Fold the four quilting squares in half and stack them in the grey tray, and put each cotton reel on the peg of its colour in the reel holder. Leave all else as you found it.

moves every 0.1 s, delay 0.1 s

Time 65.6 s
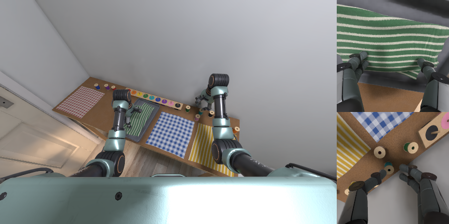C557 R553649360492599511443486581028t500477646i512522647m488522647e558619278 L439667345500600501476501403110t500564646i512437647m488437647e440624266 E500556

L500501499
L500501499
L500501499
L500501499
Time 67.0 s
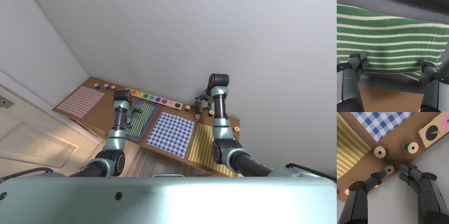C557 R553649360492599511443486581028t500477646i512522647m488522647e558619279 L440669346501600500472501404112t500566645i512437647m488437647e440624267 E500556

L500501503501506500500
L501501504500506500500t500494501
L501501504500506500500
L501501504501507500500t500497500
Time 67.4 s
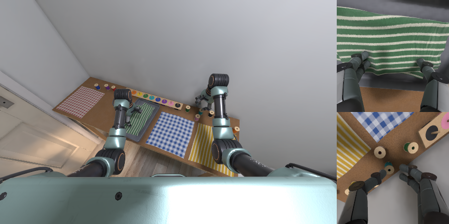C557 R553649360492599512443486581028t500477646i512522647m488522647e558619279 L440669348501600500464500407104t500562646i512440648m488441647e440623269 E500556

L501501503501507500500t500499500m500499500
L501501503500506500500
L501501503500506500500t500499500i500500499m500499499
L500500503501506500500
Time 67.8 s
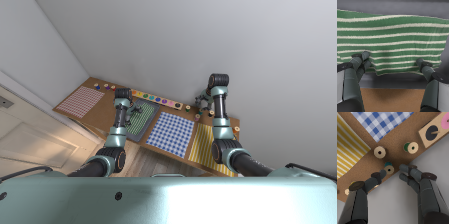C557 R553649360492599511443486581028t500477646i512522647m488522647e558619279 L440669349501600501456501410103t500562646i512441648m488442648e440623270 E500556

L500500502500505500500
L500500501500503500500t500498500
L500500501501502500500
L500500500m500501500
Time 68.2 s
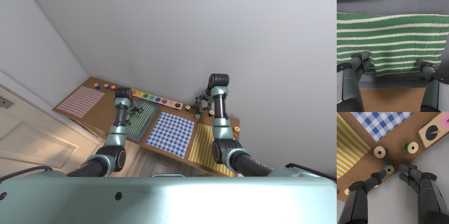C557 R553649360492599511443486581028t500477646i512522647m488522647e558619278 L440669350501600501451501413104t500562646i512441647m488441647e441622271 E500556

hold
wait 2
L500500499500501499500
L501501499500502499500
L501501499500503500500i500501500
